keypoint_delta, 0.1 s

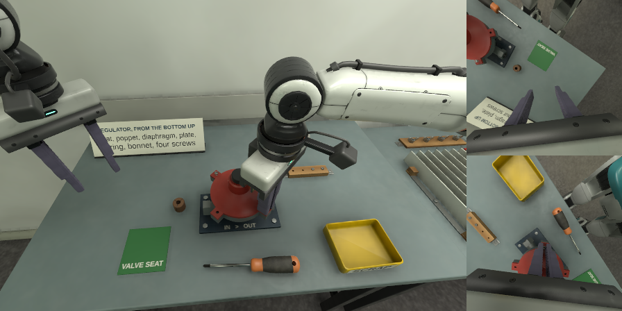R 68 380 225, 0 100 0, -65 0 -76, 8. L -267 312 252, 0 100 0, -71 0 -71, 57. Base. Head 0 46. Camera 489, 0 72 70, 100 0 0

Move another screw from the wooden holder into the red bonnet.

R500500500507500508493500492 L500500500 B500500500 E499500
